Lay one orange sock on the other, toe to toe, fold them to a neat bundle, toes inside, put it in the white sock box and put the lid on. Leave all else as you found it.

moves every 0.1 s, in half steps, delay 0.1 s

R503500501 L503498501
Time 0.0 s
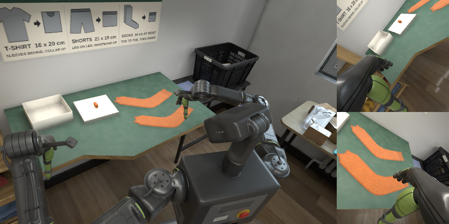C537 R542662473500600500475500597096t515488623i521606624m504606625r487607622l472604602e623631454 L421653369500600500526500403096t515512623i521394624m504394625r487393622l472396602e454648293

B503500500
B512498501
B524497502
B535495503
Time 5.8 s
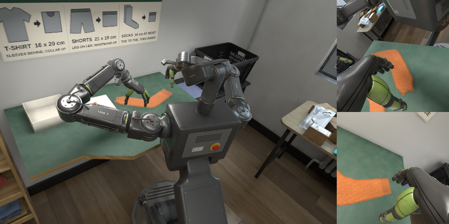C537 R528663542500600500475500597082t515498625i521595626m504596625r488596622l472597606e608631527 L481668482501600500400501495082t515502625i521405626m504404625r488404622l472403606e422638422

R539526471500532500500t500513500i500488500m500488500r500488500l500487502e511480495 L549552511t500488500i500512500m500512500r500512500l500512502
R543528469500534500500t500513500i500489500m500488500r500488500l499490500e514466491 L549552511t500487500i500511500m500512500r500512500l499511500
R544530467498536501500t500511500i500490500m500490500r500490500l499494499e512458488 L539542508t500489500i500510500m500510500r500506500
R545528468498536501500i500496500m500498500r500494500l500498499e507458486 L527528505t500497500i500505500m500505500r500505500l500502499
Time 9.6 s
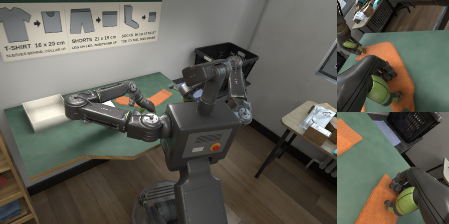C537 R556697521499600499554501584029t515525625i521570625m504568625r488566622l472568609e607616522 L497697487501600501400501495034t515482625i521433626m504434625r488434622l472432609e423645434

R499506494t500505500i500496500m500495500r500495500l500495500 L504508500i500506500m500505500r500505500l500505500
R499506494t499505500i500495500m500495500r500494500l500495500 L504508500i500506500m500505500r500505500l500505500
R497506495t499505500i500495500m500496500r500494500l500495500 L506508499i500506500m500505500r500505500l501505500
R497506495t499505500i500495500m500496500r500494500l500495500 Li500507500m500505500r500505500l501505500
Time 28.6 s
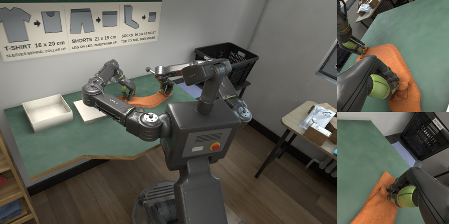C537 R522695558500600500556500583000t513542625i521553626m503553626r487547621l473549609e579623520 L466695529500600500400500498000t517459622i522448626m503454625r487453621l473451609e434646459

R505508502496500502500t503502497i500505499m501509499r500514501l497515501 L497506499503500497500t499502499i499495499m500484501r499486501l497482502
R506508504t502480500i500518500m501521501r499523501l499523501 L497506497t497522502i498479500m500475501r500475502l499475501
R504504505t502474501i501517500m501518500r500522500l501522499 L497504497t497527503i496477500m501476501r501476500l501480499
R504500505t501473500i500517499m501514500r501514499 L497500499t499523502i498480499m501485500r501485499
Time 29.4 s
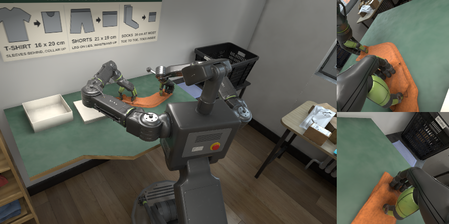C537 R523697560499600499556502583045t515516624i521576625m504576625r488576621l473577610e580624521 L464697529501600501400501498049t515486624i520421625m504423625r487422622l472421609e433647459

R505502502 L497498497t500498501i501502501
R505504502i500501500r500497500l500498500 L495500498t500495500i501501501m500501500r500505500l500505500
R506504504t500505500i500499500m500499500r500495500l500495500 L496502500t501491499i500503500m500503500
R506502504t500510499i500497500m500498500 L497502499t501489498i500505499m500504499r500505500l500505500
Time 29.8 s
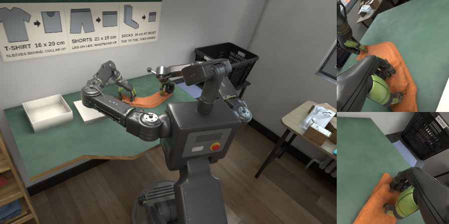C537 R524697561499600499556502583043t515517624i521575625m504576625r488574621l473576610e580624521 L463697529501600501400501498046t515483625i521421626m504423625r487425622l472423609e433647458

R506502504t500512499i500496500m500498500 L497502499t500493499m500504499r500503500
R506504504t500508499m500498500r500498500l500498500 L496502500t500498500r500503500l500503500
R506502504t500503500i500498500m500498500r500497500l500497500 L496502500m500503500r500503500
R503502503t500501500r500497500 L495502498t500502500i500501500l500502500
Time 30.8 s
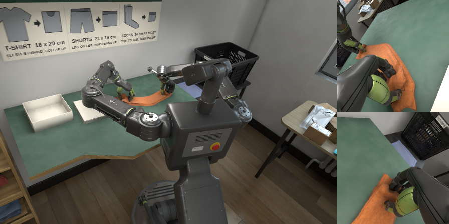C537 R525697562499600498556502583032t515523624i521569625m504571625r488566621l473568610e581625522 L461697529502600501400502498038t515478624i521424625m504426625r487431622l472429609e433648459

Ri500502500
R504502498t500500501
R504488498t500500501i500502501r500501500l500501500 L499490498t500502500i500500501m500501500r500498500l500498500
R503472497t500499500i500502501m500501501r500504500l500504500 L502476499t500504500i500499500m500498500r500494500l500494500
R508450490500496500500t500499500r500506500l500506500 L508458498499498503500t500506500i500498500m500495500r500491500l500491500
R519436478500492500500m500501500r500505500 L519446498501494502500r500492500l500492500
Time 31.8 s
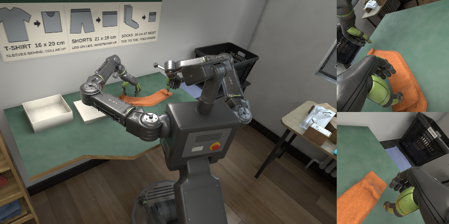C537 R533681552499600500544501590035t515522625i521572626m504572625r488573621l473574610e593613520 L471686529499600500401499488048t515485624i521422625m504422625r487421622l472419609e433643458

R570468422499466498500 L590498500498476501500e507490510
R570468422499468498500 L581500498498478501500e507494510
R565466426500470500500 L561498498501482502500e506492508
R560472430499470498500 L541500499501488502500e505494506
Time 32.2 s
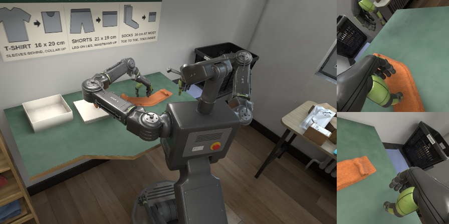C537 R548674536500600500521500598036t515522625i521572626m504572625r488573621l473574610e613604516 L490686529498600499404497471048t515485624i521422625m504422625r487421622l472419609e434640459

R547478445499476498500 L522498499e505496506
R533484463497484499500 Le504494505
R517492479497492499500
hold
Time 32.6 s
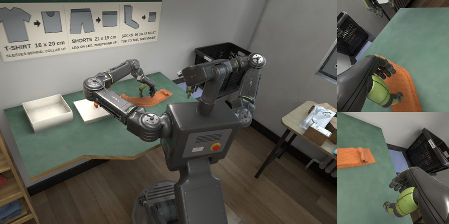C537 R557670525500600500505500600036t515522625i521572626m504572625r488573621l473574610e628603511 L494686530497600499405497468048t515485624i521422625m504422625r487421622l472419609e435639460

hold
hold
hold
hold
L501504502
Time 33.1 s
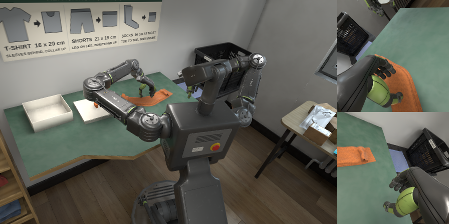C537 R557670525501600500505500600036t515522625i521572626m504572625r488573621l473574610e629603511 L493686530497600499405497468048t515485624i521422625m504422625r487421622l472419609e435639460

L498518505499498498500
L496532511
L492542512502498499500
L493542510502498499500
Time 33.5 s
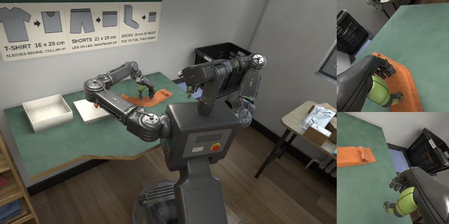C537 R557670525501600500505500600036t515522625i521572626m504572625r488573621l473574610e629603511 L493691532498600499406498467048t515485624i521422625m504422625r487421622l472419609e435641461

L497536503
L500526500
L502516499
hold
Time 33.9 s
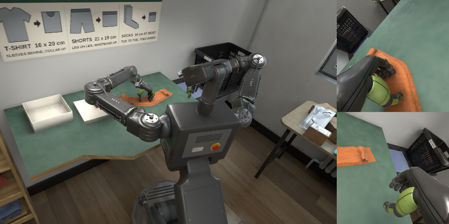C537 R557670525501600500505500600036t515522625i521572626m504572625r488573621l473574610e629603511 L492697533499600500406499466048t515485624i521422625m504423625r487421622l472419609e435645462

L499510498
Lm500498501
hold
Li500498501
Lt500499501m500497502
hold
L499510498t500498500
L499510498500500500500i500497500
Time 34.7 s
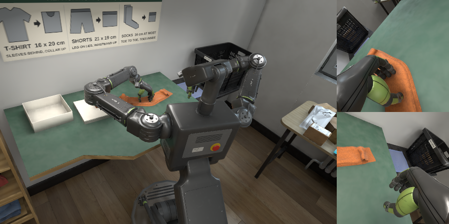C537 R557670525501600500505500600036t515522625i521572626m504572625r488573621l473574610e629603511 L492697533500600500406500466047t515485625i521423626m504423625r487421622l472419609e435646461

L499508498499500498500m500497501
Lm500496501
Lt499499500i499498500
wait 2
Lm499497500
Lt499500500
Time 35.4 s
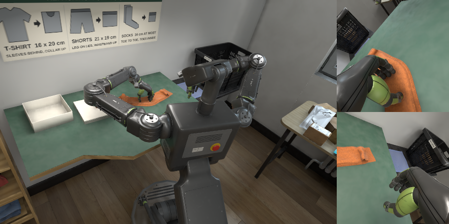C537 R557670525501600500505500600036t515522625i521572626m504572625r488573621l473574610e629603511 L492697533501600500406501466048t515484624i521421625m504422625r487421622l472419609e435646461

Lt500495500i500504500m500504500r500506500l500505500
Li500505500
L502506499m500505500r500506500l500505500
Lt500495500i500505500m500505500r500506500l500505500
Lt500495500i500505500m500505500r500506500l500505500
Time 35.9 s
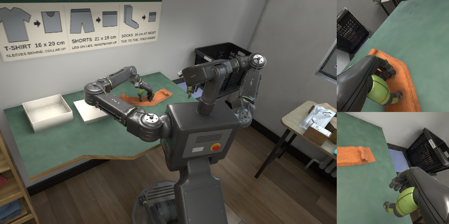C537 R557670525501600500505500600036t515522625i521572626m504572625r488573621l473574610e629603511 L492697533501600500406501466042t515482625i521425625m504426625r487428622l472425609e435646461

L499508498500500500500t500495500i500505500m500505500r500506500l500505500
Lt500494500i500505500m500505500r500506500l501505500
Li500506500m500505500r500506500l501505500
Lt500493500i500506500m500505500r500506500l500505500
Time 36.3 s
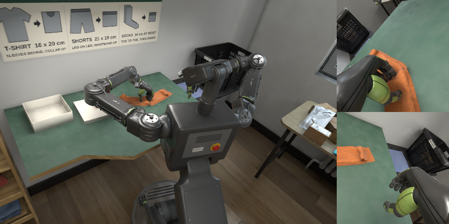C537 R557670525501600500505500600036t515522625i521572626m504572625r488573621l473574610e629603511 L492697533501600500406501466034t515479625i521429626m504431625r487435622l472432609e435646461

Lt500492499i500506500m500505500r500506499l500505500
Lt500492499i500506500m500505500r500506499l500505500
Lt500492499i500507499m500505500r500506500l500505500
Li500507500m500505500r500505500l500505500
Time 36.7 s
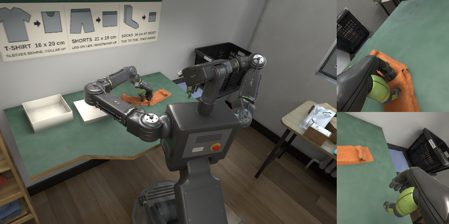C537 R557670525501600500505500600036t515522625i521572626m504572625r488573621l473574610e629603511 L492697533501600500406501466022t515473624i521435626m504437625r487443621l472438609e435646461

Lt500495500i500506500m500505500r500505500l500505500
Lt500495500i500506500m500505500r501506500l500505500
Lt500494500i500508499m500505500r501506500l500505500
Lt501493500i500508499m500505500l500505500
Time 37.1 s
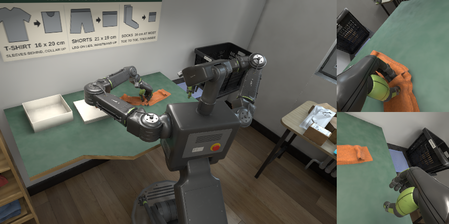C537 R557670525501600500505500600036t515522625i521572626m504572625r488573621l473574610e629603511 L492697533501600501406501466012t514469625i521442626m504443625r487449622l472444609e435646461

Lt501493499i500507499m500505500l500505500
Lt500497499i500507499m500506500l501504500
Li500502499m500506499
Lm500507499
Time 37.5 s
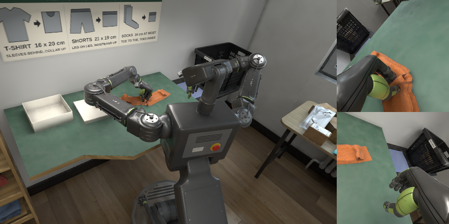C537 R557670525501600500505500600036t515522625i521572626m504572625r488573621l473574610e629603511 L492697533501600501406501466006t515468625i521447626m504448626r488452622l472450609e435646461

Lt502482495i499509497m501504498
Lt504468487i499517493m501507495
Lt506457477i498524488m501510493
Li497523488
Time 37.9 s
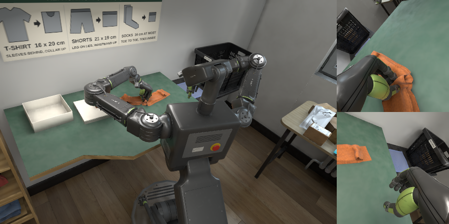C537 R557670525501600500505500600036t515522625i521572626m504572625r488573621l473574610e629603511 L492697533501600501406501466002t516466625i523449626m504449625r488452622l473451609e435646461

Lt505458478
hold
L500508500t506458478i497524488m503512494
hold
L502508499
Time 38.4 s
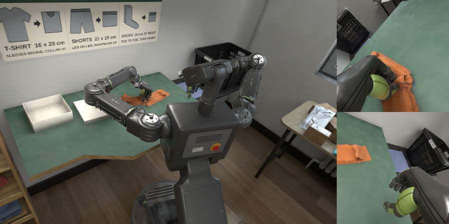C537 R557670525501600500505500600036t515522625i521572626m504572625r488573621l473574610e629603511 L492697533501600500406501466001t515465625i521448626m502449625r488452622l473451609e435646461

hold
L502508499i496524488
Lt506457477
L504508500
Li496524488
hold
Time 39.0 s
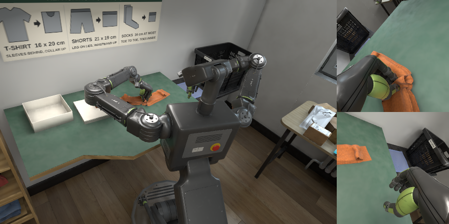C537 R557670525501600500505500600036t515522625i521572626m504572625r488573621l473574610e629603511 L493697533501600500406501466001t515465625i522449626m503450625r488452622l473451609e435646462

hold
L504508500
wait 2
L504508500
hold
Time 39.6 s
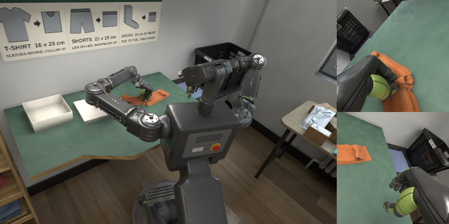C537 R557670525501600500505500600036t515522625i521572626m504572625r488573621l473574610e629603511 L493697534501600500406501466001t515465625i522449626m503450625r488452622l473451609e435646462

hold
hold
L503500501
L505486502
L511464506501500502500
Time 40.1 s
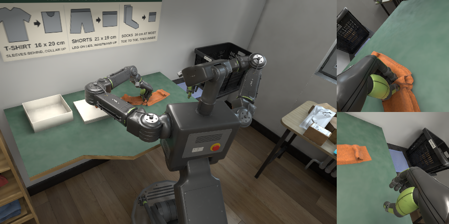C537 R557670525501600500505500600036t515522625i521572626m504572625r488573621l473574610e629603511 L493697534501600500406501466001t515465625i522449626m502449625r488452622l473451609e436646462

L516442510501500502500
L525430517m503513493e523460527
L540424530
L552422537i496525487
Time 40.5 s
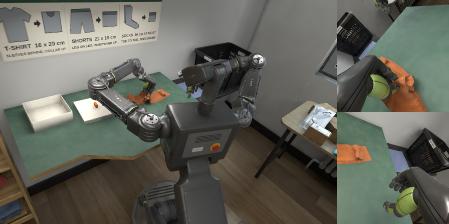C537 R557670525501600500505500600036t515522625i521572626m504572625r488573621l473574610e629603511 L497685538500600500406500466000t515464625i522448626m501449626r488453622l473451609e438641465

L558422544
L558424546501500502500
L558424544
L557428542e571460544
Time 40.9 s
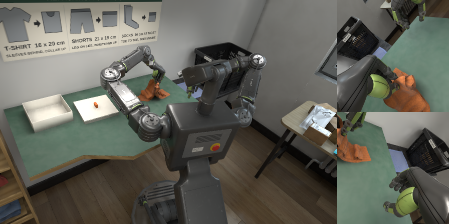C537 R557670525501600500505500600036t515522625i521572626m504572625r488573621l473574610e629603511 L510668548500600500406500466000t516462624i522447627m501449626r488453622l473451609e450633476

L557432542500498500500e578460541
L555442543500496500500e583466537
L552456542500494500500
L538476529503492501500
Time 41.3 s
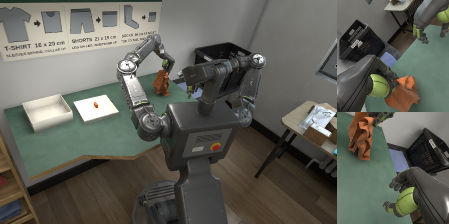C537 R557671525501600500505500600036t515522625i521572626m504572625r488573621l473574610e629603511 L522655557500600499407500464000t516460624i522446627m501450626r488453622l473451609e467625485

L509512505503490501500
L477538484502490499500
L459548468
L453550460
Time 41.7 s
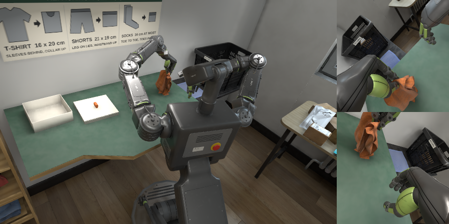C537 R557670525501600500505500600036t515522625i521572626m504572625r488573621l473574610e629603511 L522658558499600500409499458000t516460624i522446627m501450626r488453622l473451609e469625486

L451550456e431520466
L449550457
L450550459
L453550460t505463479
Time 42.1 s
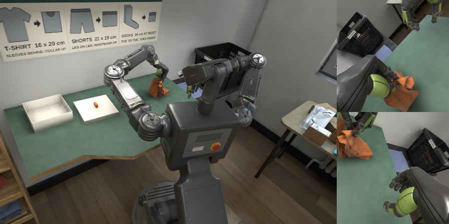C537 R557670525500600500505500600036t515522625i521572626m504572625r488573621l473574610e629602511 L512670549500600500409500458000t516460624i522446627m501450626r488453622l473451609e453630478

L455548459
L456546461
L456548463e464518464
L457548465e465520461
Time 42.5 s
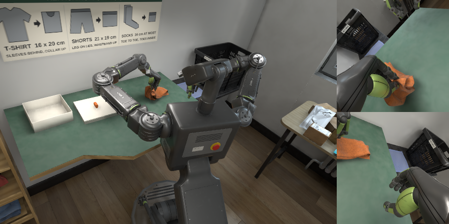C537 R557670525501600500505500600036t515522625i521572626m504572625r488573621l473574610e629602511 L502681541500600500409500458000t516460624i522446627m501450626r488453622l473451609e443636470

L459544464e467524462
L463542468e474520468
L474536477498500501500e484516479
L487522486
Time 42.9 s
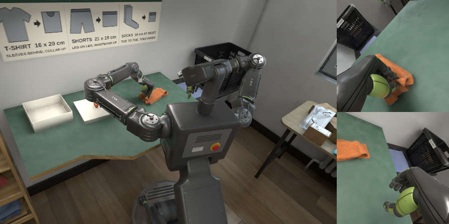C537 R557671525501600500505500600036t515522625i521572626m504572625r488573621l473574610e629603511 L493691534500600500409500458000t516460624i522446627m501450626r488453622l473451609e435641461

L495510494
hold
hold
hold
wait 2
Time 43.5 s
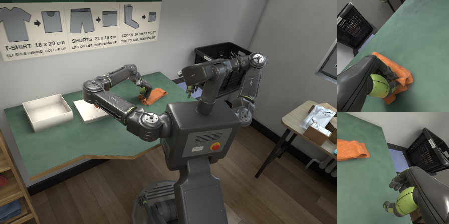C537 R557670525501600500505500600036t515522625i521572626m504572625r488573621l473574610e629603511 L492694533499600500409499458000t516460624i522446627m501450626r488453622l473451609e434642460

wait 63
Lt504464480i496527487m504512493l499500500
Lt502477489i498514494m503503497r499495500l497492502
Lt500506499i499490499m502484500r498477503l497480502
Lt499528501i499471500m501473500r498469502l500468500
Lt499533501i499472498m501475499r500471499l501477499
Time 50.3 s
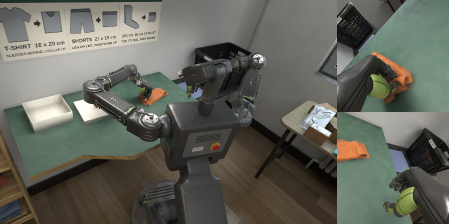C537 R557670525501600500505500600036t515522625i521572626m504572625r488573621l473574610e629603511 L492694533499600500409499458005t516461623i522441626m503440626r486438624l470437612e434642460

L502496499i499480498m501484499r502484497l501487499
Lt500509500i499494499m501491500l502493498
Lt500501500
Lm500498500r500499500
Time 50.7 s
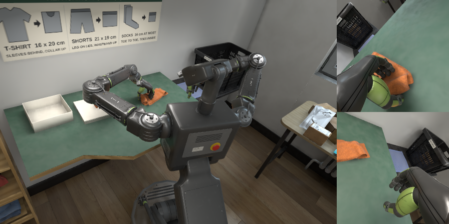C537 R557670525501600500505500600036t515522625i521572626m504572625r488573621l473574610e629603511 L492693533499600500409499458059t515491624i521416625m504418625r488417621l472416610e434642460

hold
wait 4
L499494498
L498480496500498500500
L499462498502496499500
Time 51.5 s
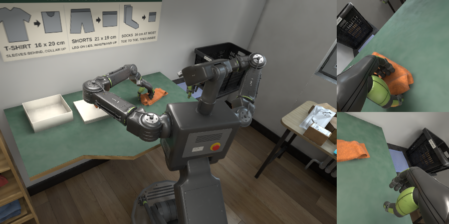C537 R557670525501600500505500600036t515522625i521572626m504572625r488573621l473574610e629603511 L492693533499600499409499458058t515490624i521417625m504417625r488416621l473414609e434642460

L506450508502490499500
L517446523500480500500
L532462540498470501500
L542484553498466501500
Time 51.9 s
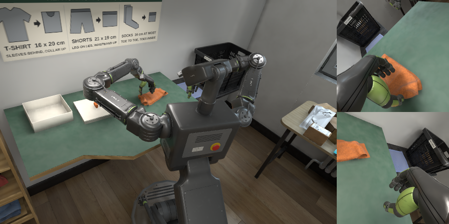C537 R557670525501600500505500600036t515522625i521572626m504572625r488573621l473574610e629603511 L494683536500600500415500448058t515490624i521417625m504417625r488416621l473414609e435638460

L545496554501464502500e540470543
L541496551501466502500
L531496539501474502500
L520498524500484500500
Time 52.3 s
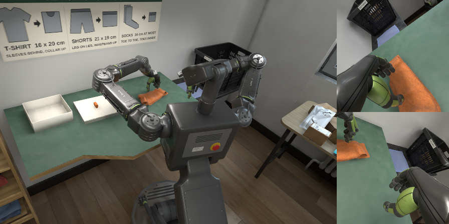C537 R557670525501600500505500600036t515522625i521572626m504572625r488573621l473574610e629603511 L503682548499600499430498428058t515490624i521417625m504417625r488416621l473414609e443632469

L511496510502492499500
hold
hold
hold
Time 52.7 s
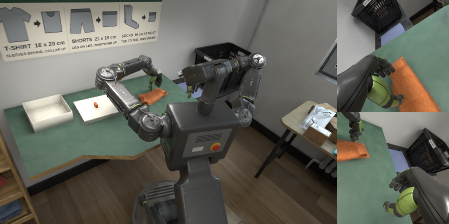C537 R557670525501600500505500600036t515522625i521572626m504572625r488573621l473574610e629603511 L505682550499600499434499424058t515490624i521417625m504417625r488416621l473414609e446631472

hold
L499500498
hold
L498500496
L498498496
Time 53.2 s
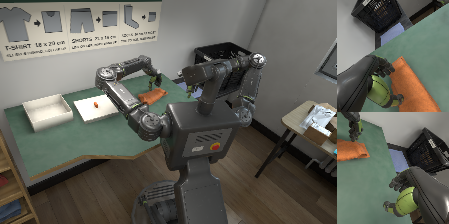C537 R557670525501600500505500600036t515522625i521572626m504572625r488573621l473574610e629603511 L504682550499600499434499425058t515490624i521417625m504417625r488416621l473414609e446631472

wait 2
L502500499
L502514499
L501532497498498501500
L500548496
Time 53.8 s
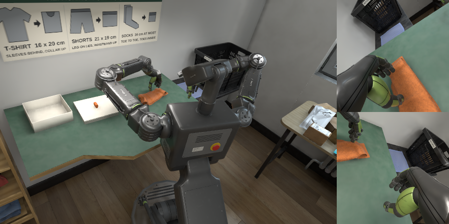C537 R557670525501600500505500600036t515522625i521572626m504572625r488573621l473574610e629603511 L504683550499600499434499425058t515490624i521417625m504417625r488416621l473414609e445632472

L501556497501498502500
L499550498
L501538497
L501522497
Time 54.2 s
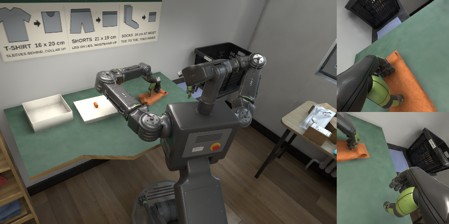C537 R557670525501600500505500600036t515522625i521572626m504572625r488573621l473574610e629603511 L504695550498600498436498424058t515490624i521417625m504417625r488416621l473414609e445636472

L501514497
Li501500500
L498512496
L498510496t501498500m500499501
